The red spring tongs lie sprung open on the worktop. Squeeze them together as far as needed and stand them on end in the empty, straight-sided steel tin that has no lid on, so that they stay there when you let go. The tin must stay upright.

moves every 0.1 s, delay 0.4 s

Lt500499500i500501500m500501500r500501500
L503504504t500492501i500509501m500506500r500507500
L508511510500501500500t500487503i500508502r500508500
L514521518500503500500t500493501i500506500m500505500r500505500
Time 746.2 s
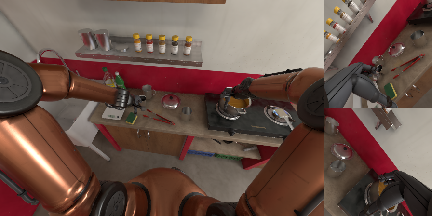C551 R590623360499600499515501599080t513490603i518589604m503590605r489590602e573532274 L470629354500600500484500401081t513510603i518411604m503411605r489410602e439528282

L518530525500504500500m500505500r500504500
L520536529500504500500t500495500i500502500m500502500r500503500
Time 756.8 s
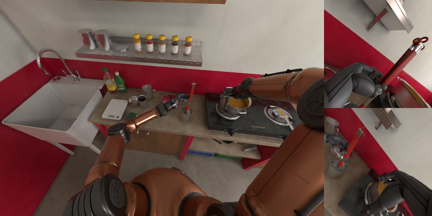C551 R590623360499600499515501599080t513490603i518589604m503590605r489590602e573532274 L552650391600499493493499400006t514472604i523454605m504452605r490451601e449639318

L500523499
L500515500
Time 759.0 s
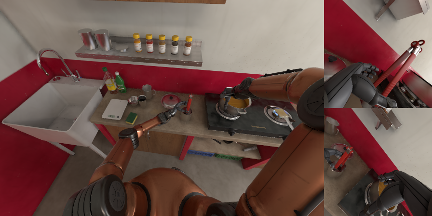C551 R590623360499600499515501599080t513490603i518589604m503590605r489590602e573532274 L552672391600499493493500400078t513506604i519416604m504416604r490418602e460645315

L473484484
L473483477
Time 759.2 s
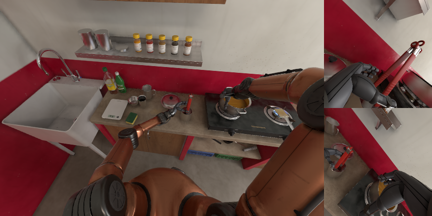C551 R590623360499600499515501599080t513490603i518589604m503590605r489590602e573532274 L551672391600499493493500400081t513507604i518414605m504414605r489414602e458645315

L478484475
L483486476
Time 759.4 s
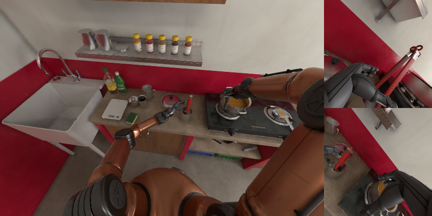C551 R590623360499600499515501599080t513490603i518589604m503590605r489590602e573532274 L547670391600499493493500400081t513510603i518412605m504411605r490410602e453645315

L489489480
L492493485
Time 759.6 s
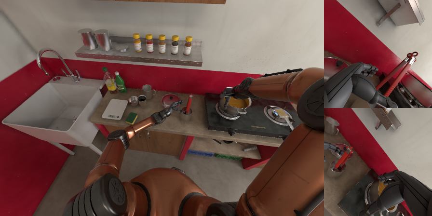C551 R590623360499600499515501599080t513490603i518589604m503590605r489590602e573532274 L542666388600499494494500400081t513510603i518411604m504410605r490410602e444646313

L496496491
hold
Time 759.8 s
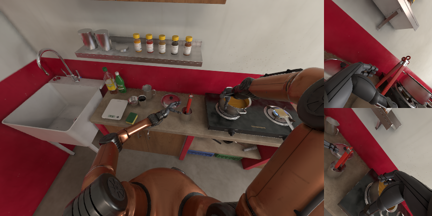C551 R590622360499600499515501599080t513490603i518589604m503590605r489590602e574532274 L536663382600499494494500400081t512511603i518411604m504410605r490410602e436647308

hold
hold
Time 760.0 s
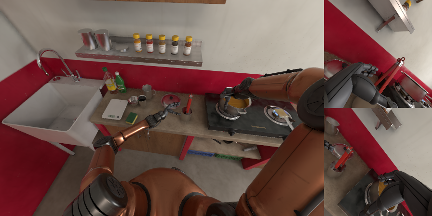C551 R590622360499600499515501599080t513490603i518589604m503590605r489590602e573532274 L534660378600499494494500400081t512511603i518411604m504410605r490410602e431648305

hold
hold
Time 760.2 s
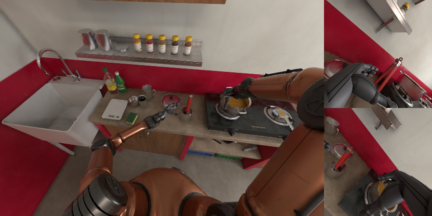C551 R590622360499600499515501599080t513490603i518589604m503590605r489590602e573532274 L532660376600499494494500400081t512511603i518411604m504410605r490410602e429649303

hold
hold
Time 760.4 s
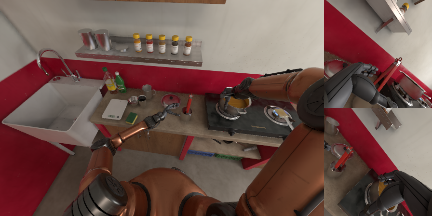C551 R590622360499600499515501599080t513490603i518589604m503590605r489590602e573532274 L532659376600499493493500400081t512511603i518411604m504410605r490410602e429649303

hold
hold
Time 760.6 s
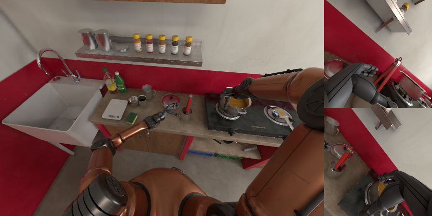C551 R590622360499600499515501599080t513490603i518589604m503590605r489590602e573532274 L532660376600499493493500400081t512511603i518411604m504410605r490410602e429649303

hold
hold
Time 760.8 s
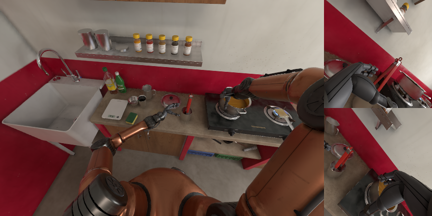C551 R590622360499600499515501599080t513490603i518589604m503590605r489590602e573532274 L532660376600499493493500400081t512511603i518411604m504410605r490410602e429649304

hold
hold
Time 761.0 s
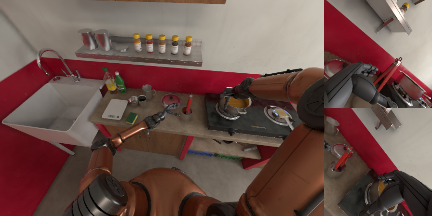C551 R590622360499600499515501599080t513490603i518589604m503590605r489590602e573532274 L532660376600499493493500400081t512511603i518411604m504410605r490410602e429649304

hold
hold
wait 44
done
